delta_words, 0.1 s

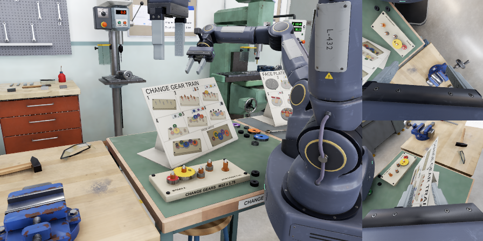R 51 134 1174, -37 65 -66, -87 0 49, 41. L -24 32 620, 0 100 0, -33 0 -95, 110. Base. Camera 449, 0 29 96, 100 -1 0

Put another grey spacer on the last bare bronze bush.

R left 7 up 1 away 15 tipnear 2 cw 8 tipleft 1 L right 0 tipaway 0 B500500500
